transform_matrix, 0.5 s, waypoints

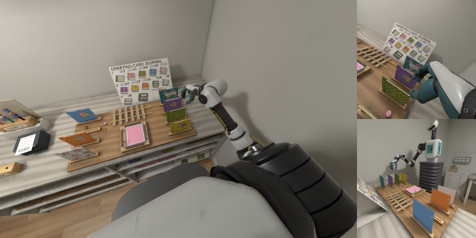R 486 -280 224, 17 31 -94, 98 3 19, 27, tips 15 26 124, 24 67 125, 6 67 125, -10 40 66, -21 39 59. Base. Head -25 55. Camera 56 -35 733, 52 -24 -82, -42 -91 0
matrix: -0.088 0.981 0.171 0.486 0.951 0.031 0.308 -0.280 0.296 0.190 -0.936 0.224; gripper: 0.027; thumb: 0.015 0.026 0.124; index: 0.024 0.067 0.125; middle: 0.006 0.067 0.125; ring: -0.010 0.040 0.066; little: -0.021 0.039 0.059
base: 0.000 0.000 0.000
head: -0.438 0.960

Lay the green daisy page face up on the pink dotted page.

matrix: -0.087 0.981 0.171 0.486 0.952 0.032 0.306 -0.280 0.295 0.189 -0.937 0.224; ring: -0.010 0.040 0.065; little: -0.021 0.039 0.060
base: 0.000 0.000 -0.044
